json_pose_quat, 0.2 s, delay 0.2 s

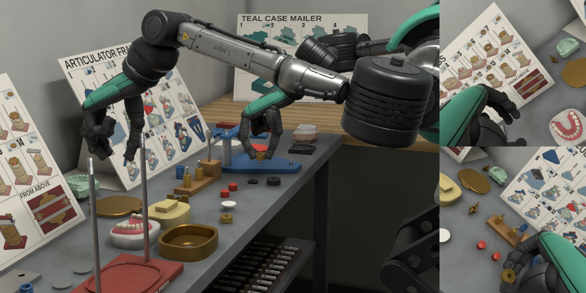R 418 68 82, 0 0 -100, 100 4 0, 15, tips 15 30 124, 24 61 125, 6 61 125, -10 43 56, -22 42 51. L 526 441 174, 0 0 -100, -100 1 0, 28, tips 15 -26 124, 23 -69 125, 6 -68 125, -10 -40 66, -21 -39 59. Base. Camera -33 1378 479, 37 -89 -27, -93 -38 -1
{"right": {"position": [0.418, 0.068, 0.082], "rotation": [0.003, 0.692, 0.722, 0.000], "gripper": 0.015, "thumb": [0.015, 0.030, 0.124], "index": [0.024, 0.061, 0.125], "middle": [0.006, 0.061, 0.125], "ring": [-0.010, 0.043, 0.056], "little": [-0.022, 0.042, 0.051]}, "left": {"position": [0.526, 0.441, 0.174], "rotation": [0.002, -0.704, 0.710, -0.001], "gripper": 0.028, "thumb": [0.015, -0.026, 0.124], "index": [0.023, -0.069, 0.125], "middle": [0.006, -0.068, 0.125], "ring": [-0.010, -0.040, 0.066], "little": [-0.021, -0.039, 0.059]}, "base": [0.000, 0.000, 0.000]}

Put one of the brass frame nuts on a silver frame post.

{"right": {"position": [0.463, -0.020, 0.102], "rotation": [0.002, 0.607, 0.794, 0.000], "gripper": 0.001, "thumb": [0.017, 0.040, 0.121], "index": [0.023, 0.057, 0.123], "middle": [0.006, 0.056, 0.123], "ring": [-0.010, 0.042, 0.058], "little": [-0.021, 0.041, 0.053]}, "left": {"position": [0.526, 0.440, 0.174], "ring": [-0.010, -0.040, 0.065]}}
